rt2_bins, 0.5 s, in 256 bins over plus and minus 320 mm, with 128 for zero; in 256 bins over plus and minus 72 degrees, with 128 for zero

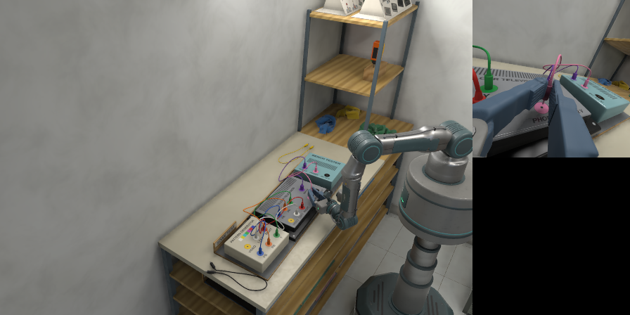R 581 45 104, 71 -70 -3, -70 -71 1, 8. Base. Camera 449 1625 1325, 26 -79 -55, -95 -30 -2

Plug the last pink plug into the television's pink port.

0 128 128 123 128 128 128 237 128 128 128
